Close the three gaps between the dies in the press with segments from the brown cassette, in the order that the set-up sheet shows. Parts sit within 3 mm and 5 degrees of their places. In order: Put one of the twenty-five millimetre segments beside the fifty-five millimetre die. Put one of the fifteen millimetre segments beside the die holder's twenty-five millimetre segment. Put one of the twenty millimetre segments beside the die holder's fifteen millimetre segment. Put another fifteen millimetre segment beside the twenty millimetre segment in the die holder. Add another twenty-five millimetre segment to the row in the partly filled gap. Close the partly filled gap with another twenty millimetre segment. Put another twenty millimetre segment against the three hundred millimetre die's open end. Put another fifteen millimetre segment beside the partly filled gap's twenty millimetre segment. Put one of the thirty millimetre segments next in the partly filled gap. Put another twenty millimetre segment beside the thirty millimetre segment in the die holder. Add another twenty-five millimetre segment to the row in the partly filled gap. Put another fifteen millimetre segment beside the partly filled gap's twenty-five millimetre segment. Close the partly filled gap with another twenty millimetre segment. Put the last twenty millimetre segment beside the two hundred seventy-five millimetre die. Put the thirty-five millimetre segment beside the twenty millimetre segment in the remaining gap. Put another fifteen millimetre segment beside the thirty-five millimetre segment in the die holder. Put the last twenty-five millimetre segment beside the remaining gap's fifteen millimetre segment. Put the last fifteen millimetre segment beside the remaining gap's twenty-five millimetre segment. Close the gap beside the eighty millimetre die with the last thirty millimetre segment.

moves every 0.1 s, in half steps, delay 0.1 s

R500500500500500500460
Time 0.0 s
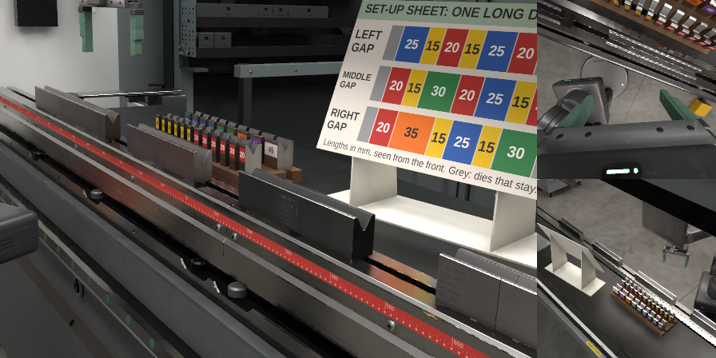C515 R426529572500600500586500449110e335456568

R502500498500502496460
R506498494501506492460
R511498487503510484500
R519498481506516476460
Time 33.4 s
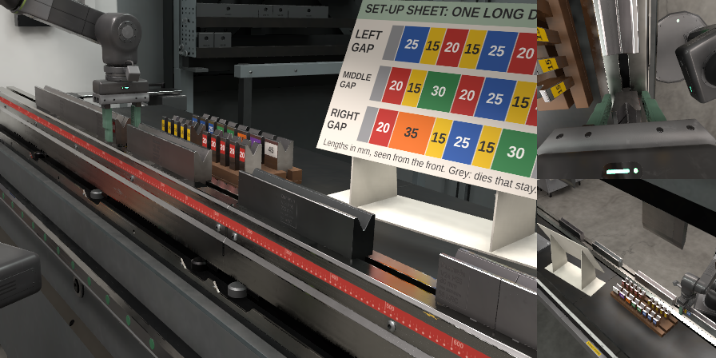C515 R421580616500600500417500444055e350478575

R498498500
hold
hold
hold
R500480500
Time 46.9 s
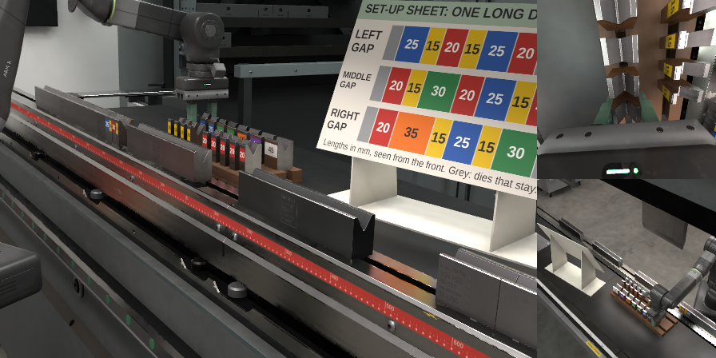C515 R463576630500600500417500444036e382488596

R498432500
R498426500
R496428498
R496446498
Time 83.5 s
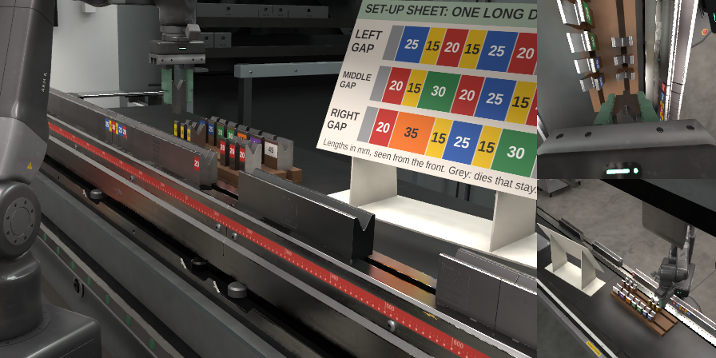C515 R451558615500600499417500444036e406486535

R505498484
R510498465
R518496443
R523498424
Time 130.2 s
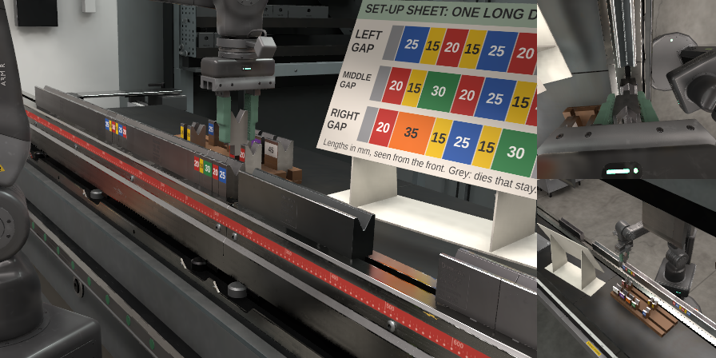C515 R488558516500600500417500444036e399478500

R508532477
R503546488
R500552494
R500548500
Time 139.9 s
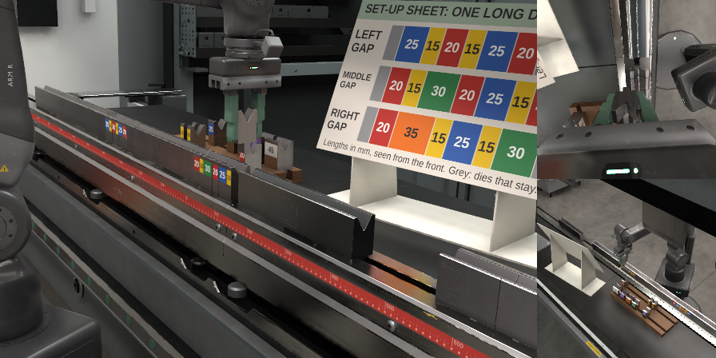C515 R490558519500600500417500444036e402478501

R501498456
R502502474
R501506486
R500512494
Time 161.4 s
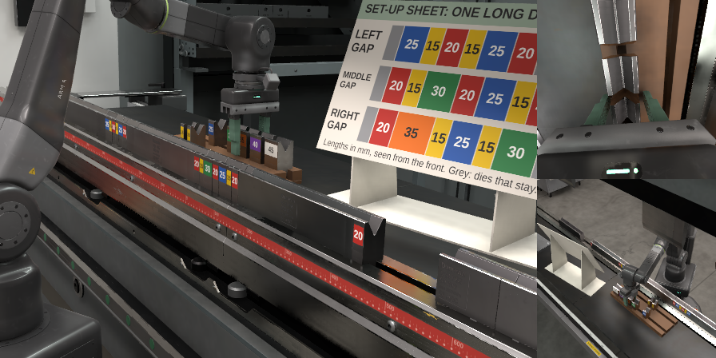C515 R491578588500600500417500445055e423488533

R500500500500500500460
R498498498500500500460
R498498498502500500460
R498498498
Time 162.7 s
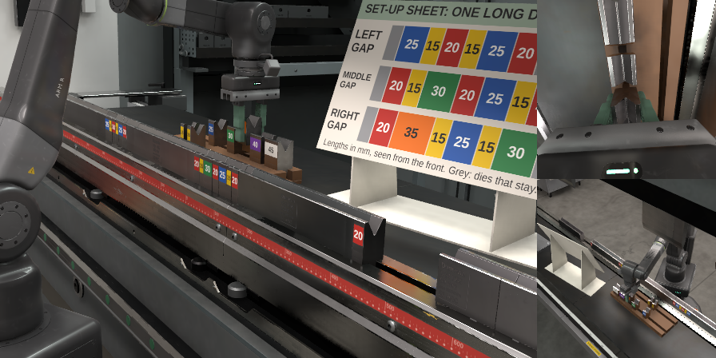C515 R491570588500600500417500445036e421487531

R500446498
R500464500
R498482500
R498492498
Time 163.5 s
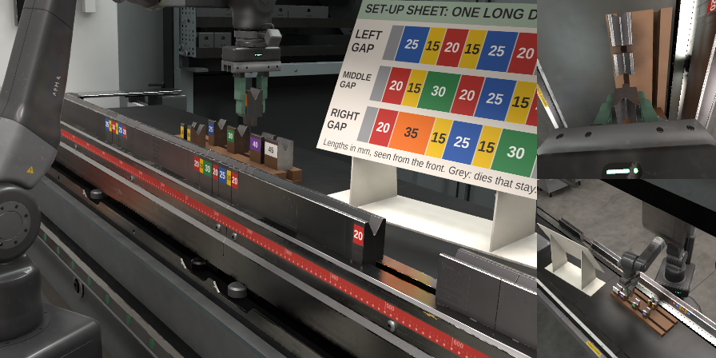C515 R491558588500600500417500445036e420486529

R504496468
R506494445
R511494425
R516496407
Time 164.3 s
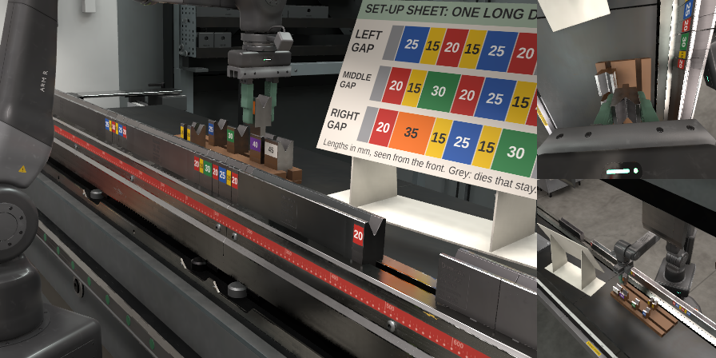C515 R497558557500600501417501445036e415481514

R521496396
R523496394
R525494394
R525494396
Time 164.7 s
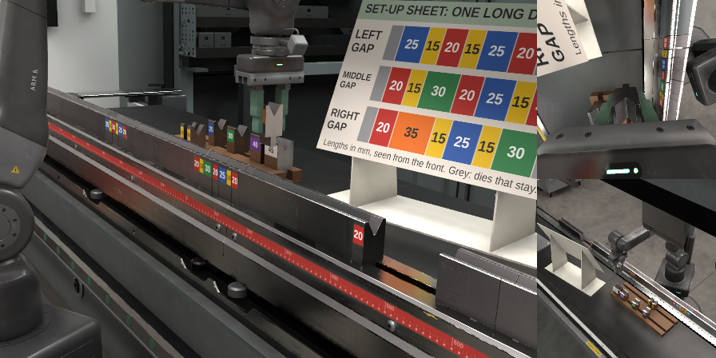C515 R502558535500600500417500444036e415480508

R525496398
R527496398
R529496398
R531496398
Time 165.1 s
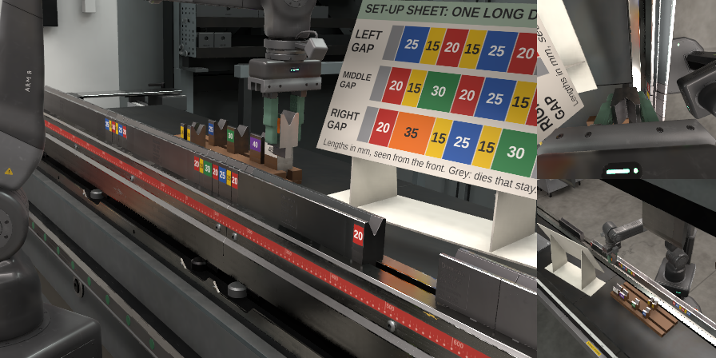C515 R508558512500600500417500444036e418481503

R533496397
R535496399
R535494401
R537496401
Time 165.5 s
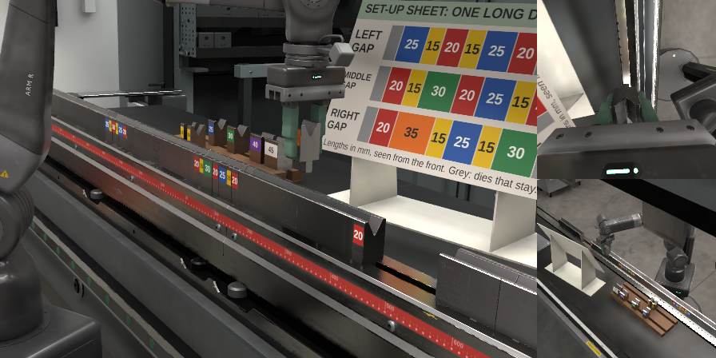C515 R514558493500600500417500444036e423482500

R537496401
R539496401
R541496403
R544496405
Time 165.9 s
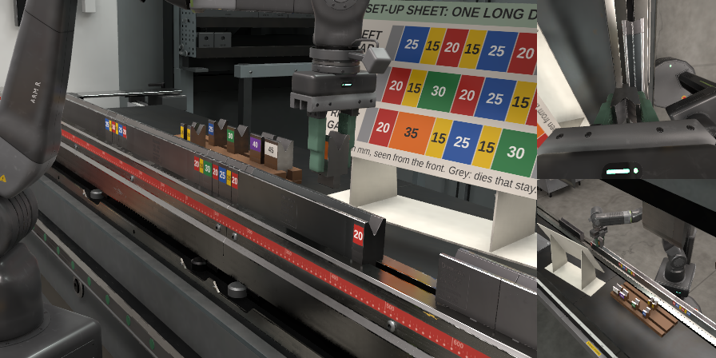C515 R522558471500600500417500444036e433486494

R544496407
R540496415
R535498429
R526502448
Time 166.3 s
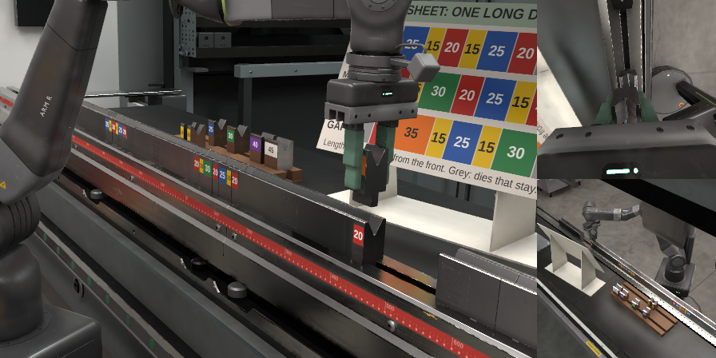C515 R533558449500600500417500444036e448494484

R518510465
R511528479
R505544488
R502550496
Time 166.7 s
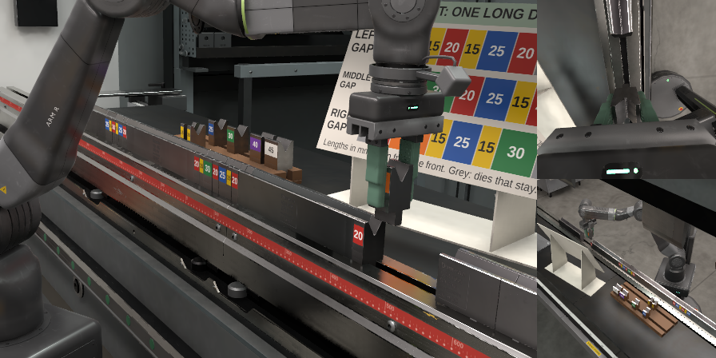C515 R536561442500600500417500444036e452497481

R498546500
R498534502
R498522500
hold
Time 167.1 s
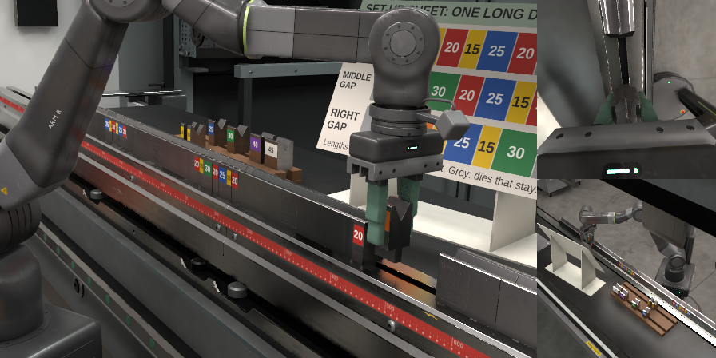C515 R537573441500600500417500444036e454498481

hold
R498494502
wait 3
R498496502
R498496504
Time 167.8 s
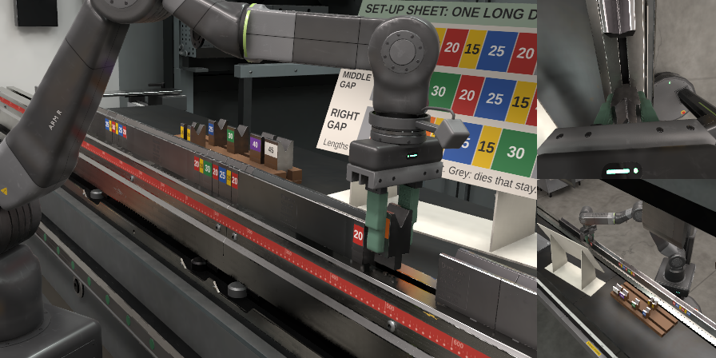C515 R537574441500600500417500444036e454498481

hold
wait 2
R496496502
R496500502
R496504502
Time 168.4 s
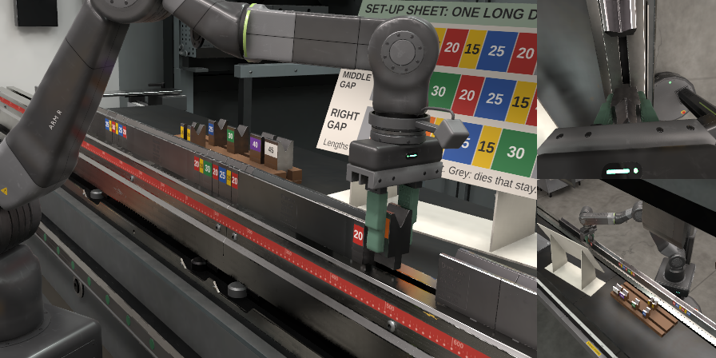C515 R537574442500600500417500444036e454498481

R496508504
R494506504
R494506504500498500500
R496506504
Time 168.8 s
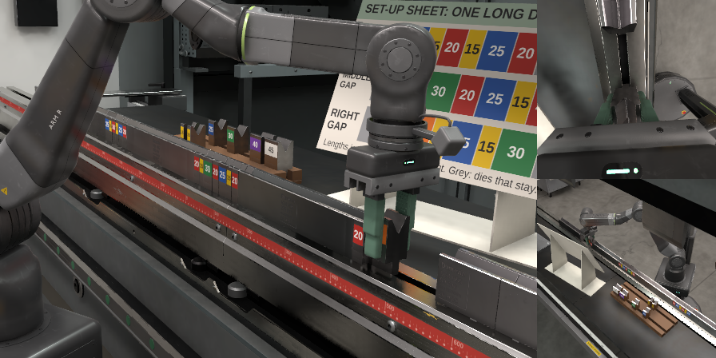C515 R536576443500600500417500444036e454498481

R496506504
R496506504
R496504502
R498506502500500500519
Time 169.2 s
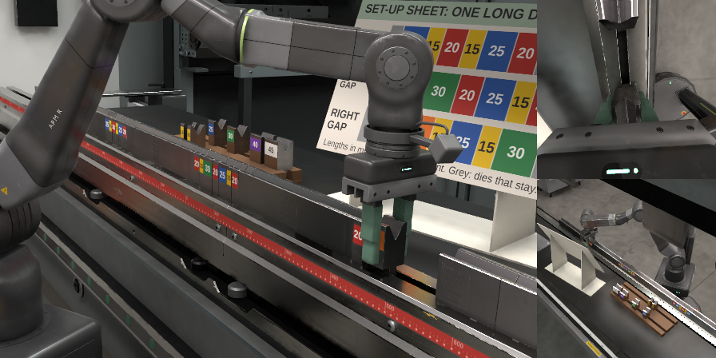C515 R536579443500600500418500443036e454498481

R498504502
hold
hold
hold
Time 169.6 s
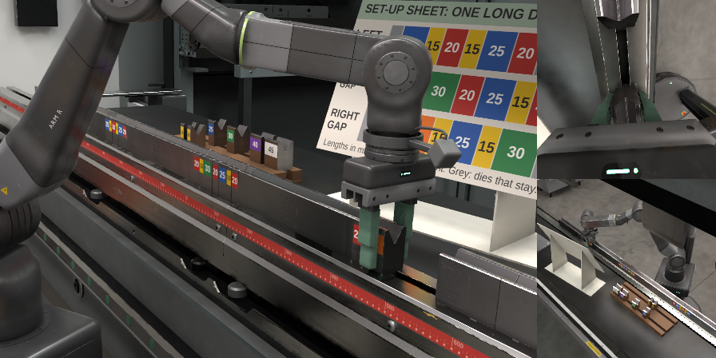C515 R536579443500600500418500443053e454498481

R498500500
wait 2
R498480500
R498460500
R498440502
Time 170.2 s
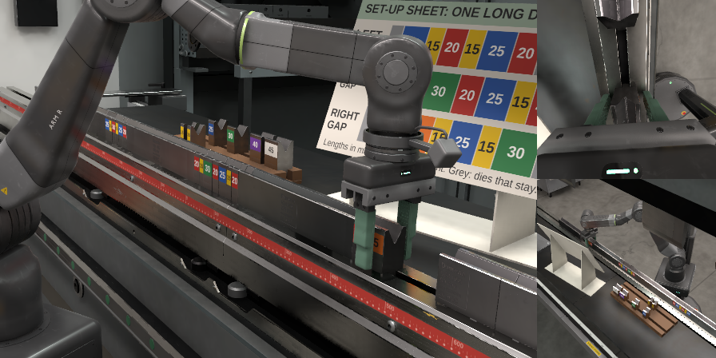C515 R536577443500600500418500443055e453498481

R496434504
R491440515
R484454529
R475472550
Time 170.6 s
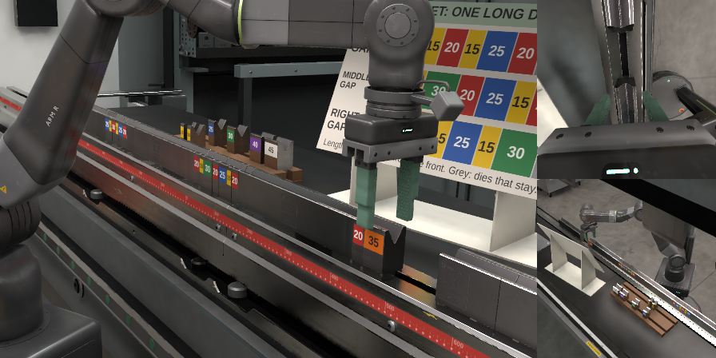C515 R535564445500600500418500443055e450495484

R467486568
R458494585
R454498593
R453498596
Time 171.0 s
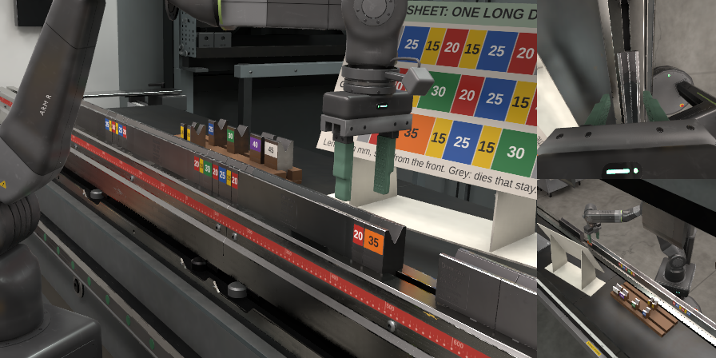C515 R527562461500600500418500443055e439488491

R453498596
R451498596
R451500596
R451500598
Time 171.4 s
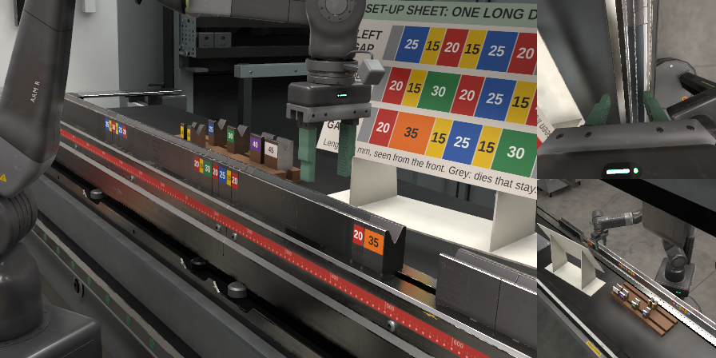C515 R517562482500600500418500443055e427483498

R453498598
R453498596
R453498596502502500500
R453498596
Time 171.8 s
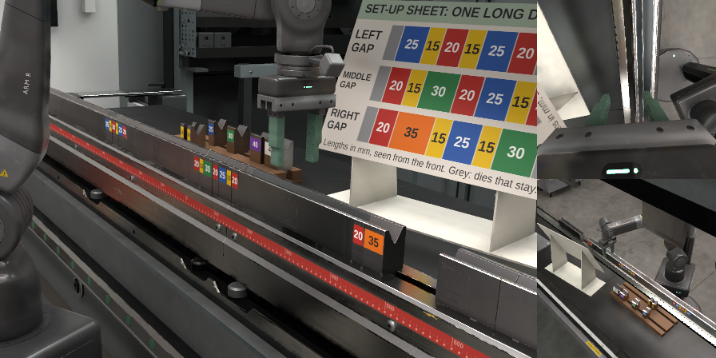C515 R509562500500600499418500443055e419481502

R451498596
R451500596
R453498596
R453498596
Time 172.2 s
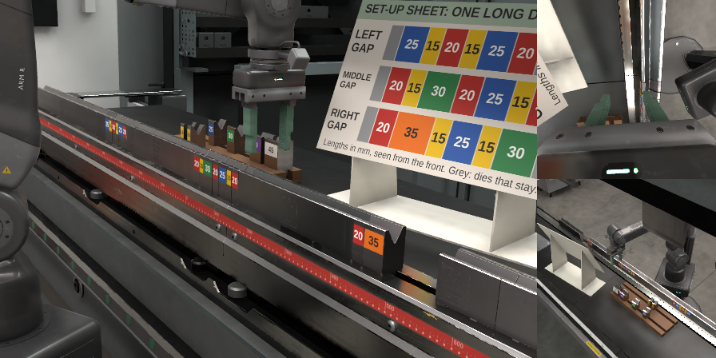C515 R497562523500600500417500444055e409479505

R451498596
R451500598
R453500598
R454500595
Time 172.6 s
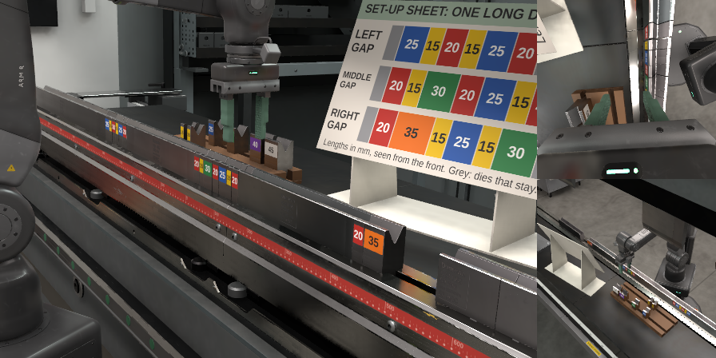C515 R489562542500600500417500444055e406479506

R453498596
R453498596
R453500596
R453500598
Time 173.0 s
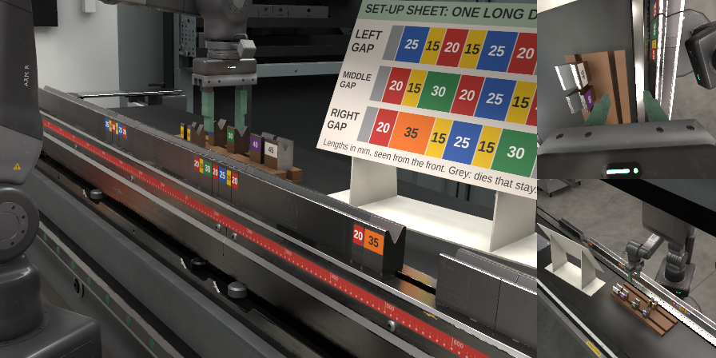C515 R479562562500600500417500444055e406479510

R455500597
R454498595
R454498593
R458500585
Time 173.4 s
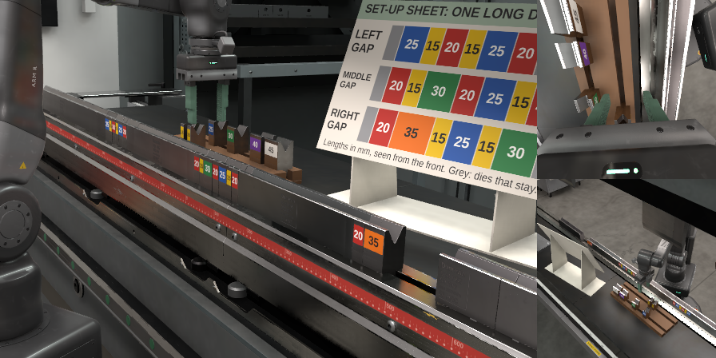C515 R469562583500600500417500444055e407481518

R463500573
R474498554
R481498537
R487500521
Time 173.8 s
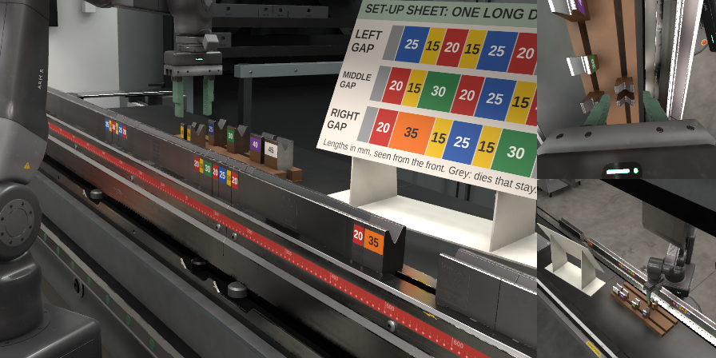C515 R461562600500600500417500444055e407483528

R493500511
R498498504
hold
hold
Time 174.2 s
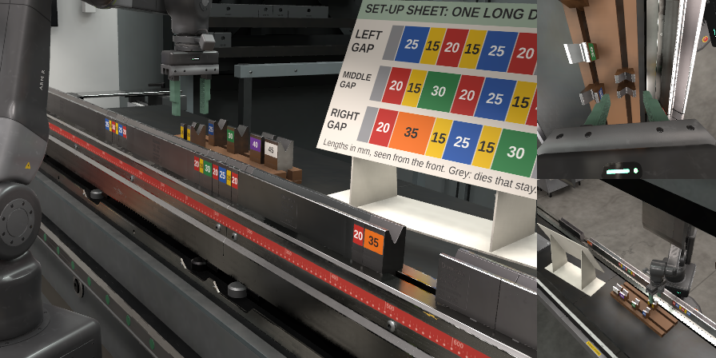C515 R459562603500600500417500444055e407483529

hold
R498498498
hold
R498498496
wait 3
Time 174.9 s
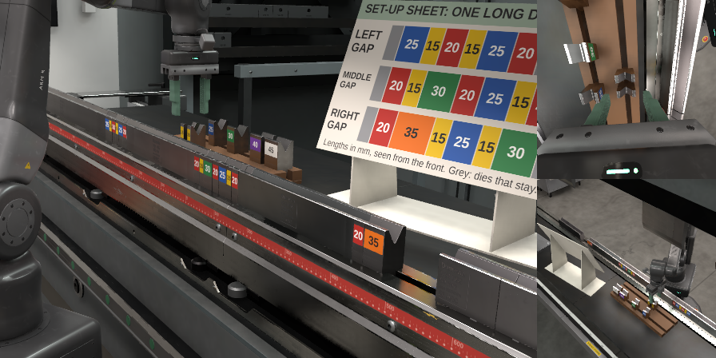C515 R459562603500600500417500444055e407483528

R500512498
R502528498
R500544498
R500556498
R498556498
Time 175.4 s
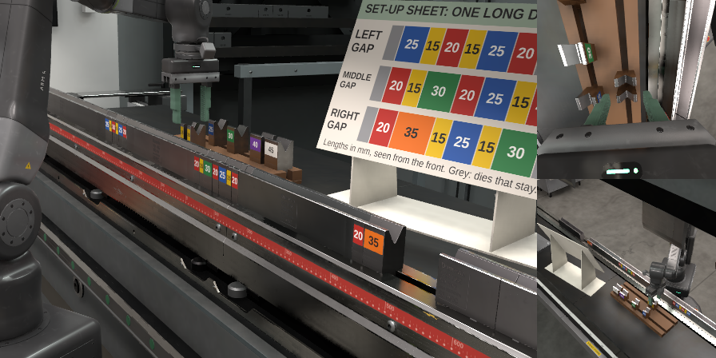C515 R459569603500600500417500444055e408484531

R500546498
R498530498
R500516498
R500506498
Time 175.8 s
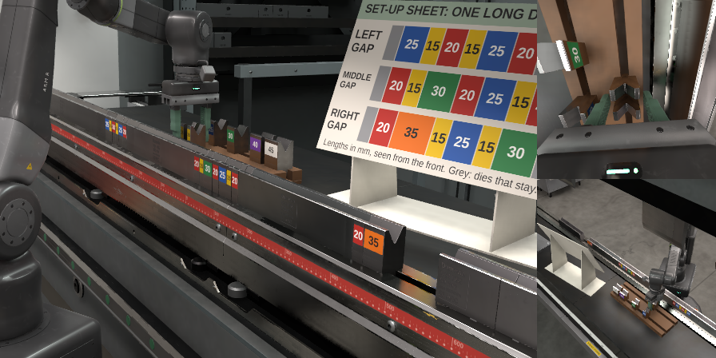C515 R460578603500600500417500444055e409485532

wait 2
R498498498500500500460
R498498498500500500460
R498498498500500500460
hold
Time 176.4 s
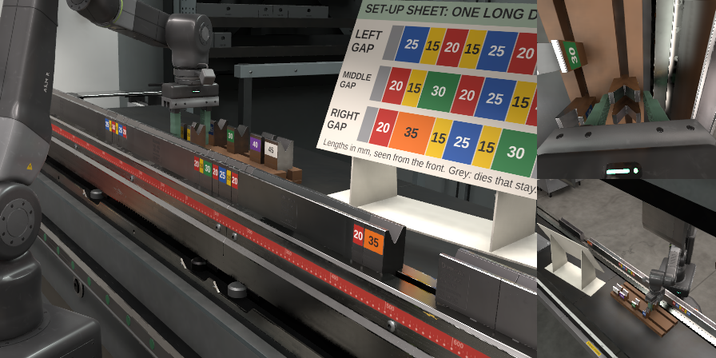C515 R460578603500600500417500444052e409485533

R500498498500500500460
hold
R500492498
R500480498
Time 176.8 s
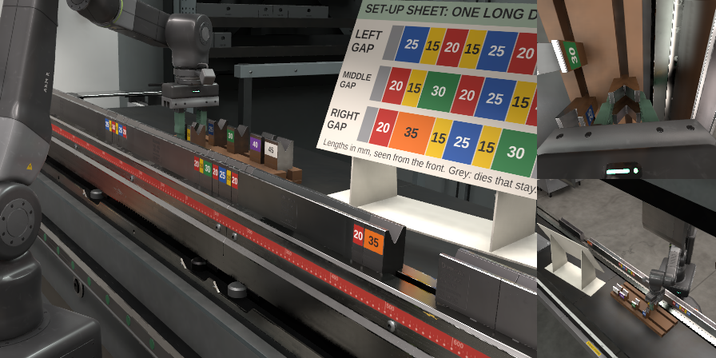C515 R460578603500600500417500444036e409485533

R498462498
R498444498
R498432498
R500428498
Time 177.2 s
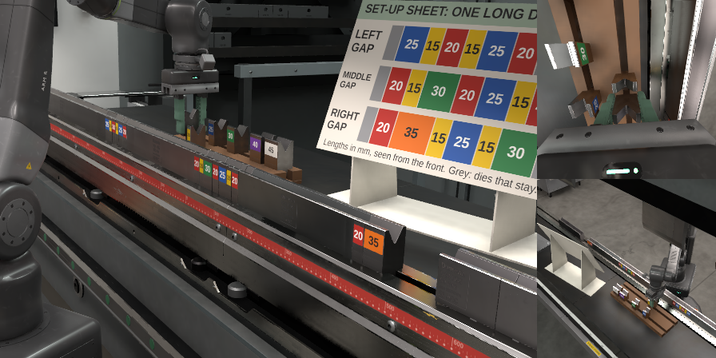C515 R459569603500600500417500444036e408484531

R500438498
R500456498
R500474498
hold
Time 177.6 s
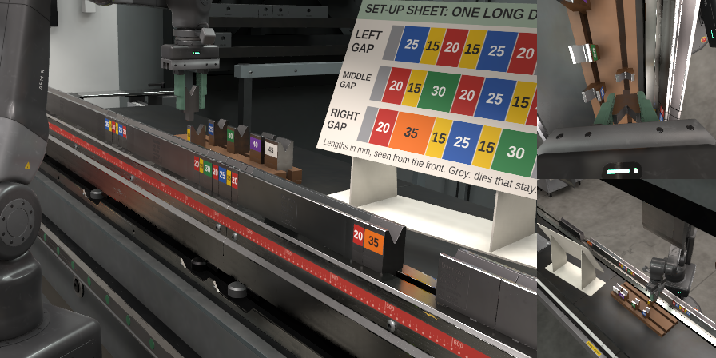C515 R460558603500600500417500444036e407483528

R498496498
R498498498
hold
R503498492
R508498477
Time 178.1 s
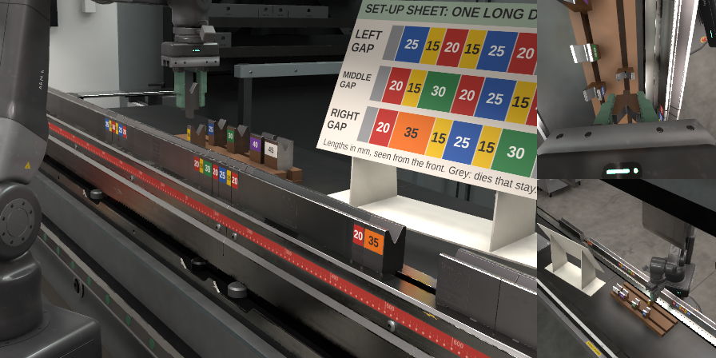C515 R460558602500600500417500444036e407483528

R519496457
R530496436
R538498419
R546498407
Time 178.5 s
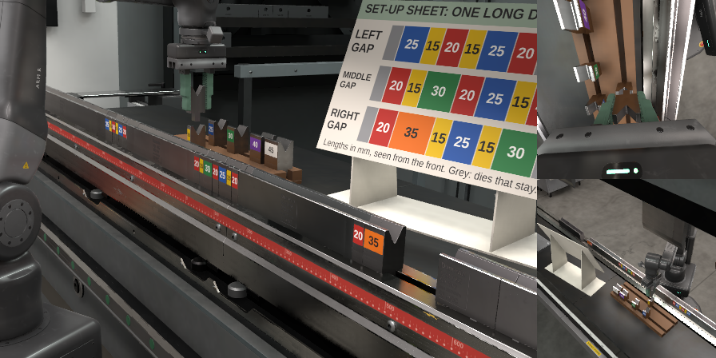C515 R466558590500600500417500444036e407481521

R547496400
R547496398
R549498398
R549498398
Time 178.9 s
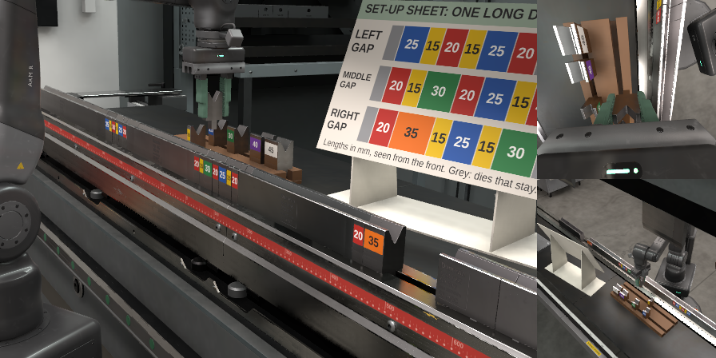C515 R475558571500600501417500444036e406480513

R549498398
R549496398
R549496398
R549498400
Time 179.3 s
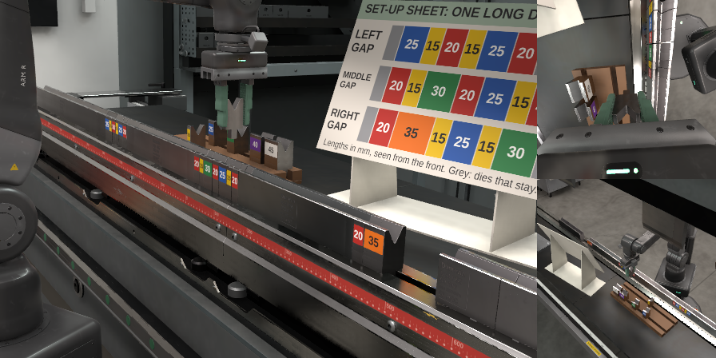C515 R487558546500600501417500444036e406479506

R549498400
R549498398
R549498398
R549498400
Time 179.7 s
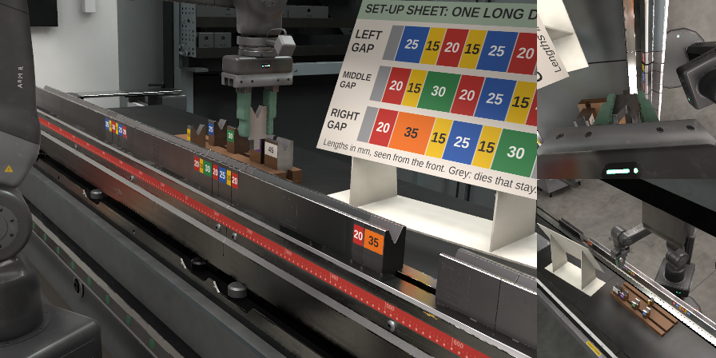C515 R496558527500600501417500444036e408479505

R549498400
R549498398
R549498398
R549498400
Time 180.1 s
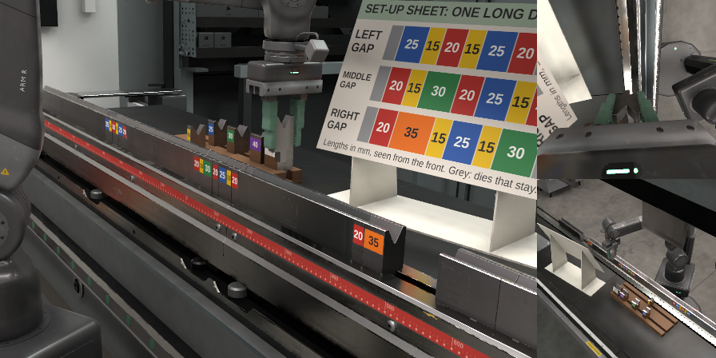C515 R507558505500600501417500444036e415480503

R549498400
R549498400
R549498400
R549498400
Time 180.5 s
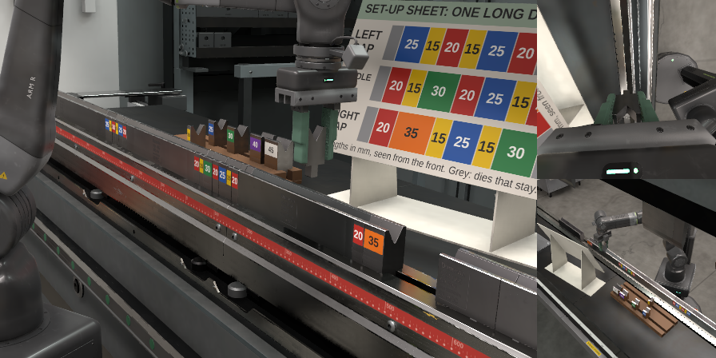C515 R519558481500600501417500444036e429484497

R549498400
R547498400
R547496400
R547498400
